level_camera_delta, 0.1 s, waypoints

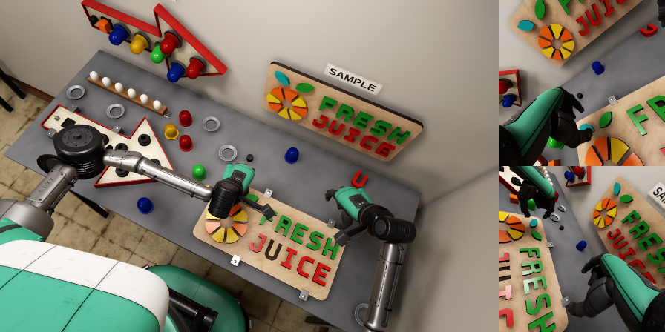R 282 826 243, -4 100 -1, -31 0 95, 44, tips 15 6 125, 15 87 126, 7 43 74, -10 40 66, -21 39 60. L 41 868 318, 1 100 3, -35 3 -94, 22, tips 15 -21 124, 15 -73 126, 6 -43 74, -10 -40 66, -21 -39 59. Base. Camera 960, 6 91 41, 100 -7 0

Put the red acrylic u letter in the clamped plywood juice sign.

R544528545498539511501t500500500i500500500m500501498r500500500l500500500 L421491515499533501501t500500500i500500500m500500500r500500499l501499500 B500500500
